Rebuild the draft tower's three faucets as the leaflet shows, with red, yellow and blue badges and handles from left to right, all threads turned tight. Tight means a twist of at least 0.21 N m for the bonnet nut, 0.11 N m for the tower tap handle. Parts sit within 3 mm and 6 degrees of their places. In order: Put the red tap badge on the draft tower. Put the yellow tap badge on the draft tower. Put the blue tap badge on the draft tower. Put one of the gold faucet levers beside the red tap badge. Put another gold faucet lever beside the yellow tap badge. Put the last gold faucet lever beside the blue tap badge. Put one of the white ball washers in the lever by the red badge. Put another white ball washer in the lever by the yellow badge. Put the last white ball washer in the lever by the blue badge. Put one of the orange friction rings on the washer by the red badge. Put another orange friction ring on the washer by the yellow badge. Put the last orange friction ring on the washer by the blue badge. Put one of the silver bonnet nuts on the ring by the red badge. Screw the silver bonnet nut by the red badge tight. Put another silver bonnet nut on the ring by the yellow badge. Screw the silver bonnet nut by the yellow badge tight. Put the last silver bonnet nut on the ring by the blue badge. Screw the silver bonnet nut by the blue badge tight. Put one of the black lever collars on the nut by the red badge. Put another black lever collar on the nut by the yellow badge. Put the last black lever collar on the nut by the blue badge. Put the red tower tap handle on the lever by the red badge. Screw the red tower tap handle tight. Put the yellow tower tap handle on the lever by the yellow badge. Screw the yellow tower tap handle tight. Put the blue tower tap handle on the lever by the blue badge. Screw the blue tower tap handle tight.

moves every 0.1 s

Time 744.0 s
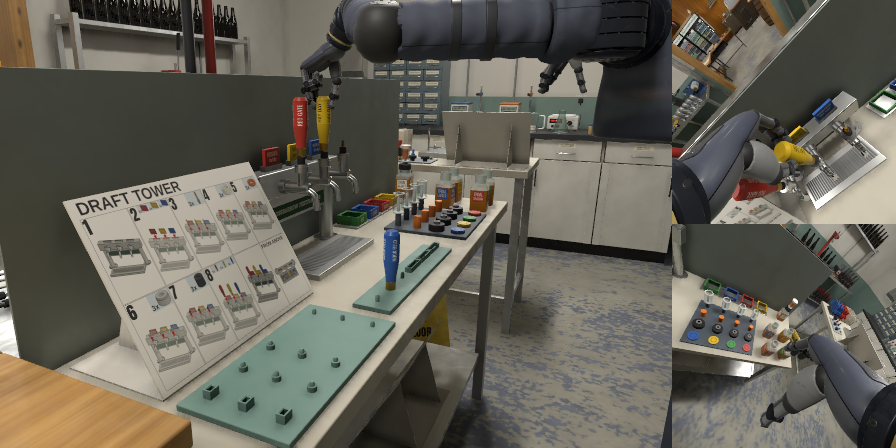C515 R659503616500600500435500576096t515488623i521606624m504606625r487607622l472604602e750479578 L494510552502600497575497434025t515473624i524433625m506433625r491460561l479460555e519481459

L500500501501551499500l500500498
L500500501501551500500t500482495r499499497l500499498
L500500501501551500500
L501500502501551500500
L501500502500552500500r500499499l500499498
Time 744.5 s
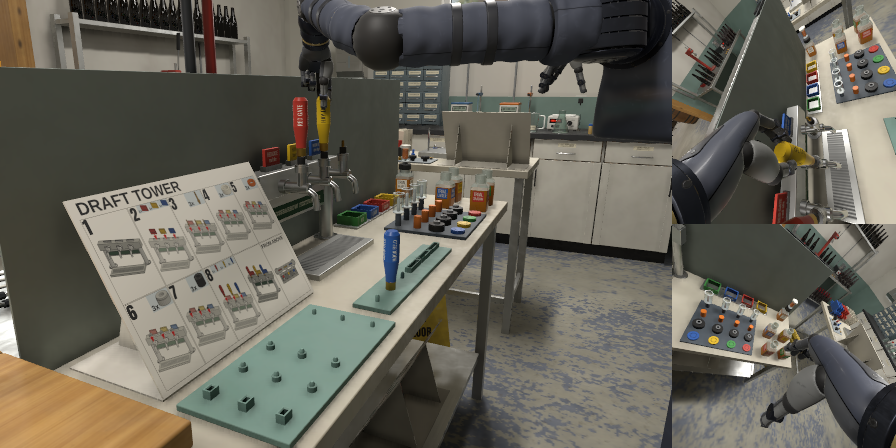C515 R659503616500600500435500576096t515488623i521606624m504606625r487607622l472604602e750479578 L494510552500600497492497400025t515473625i524434625m506433625r490459557l479459553e519483461

L501500502500546500500
L502500502500537499500t499485496i499506499m500507498
L502500502500523500500t500494499i500502500m500502500l500500501
Lt500501500i500499500m500499500r500501501
L501500501499485500500t500501500i500497500m500497500e496503483
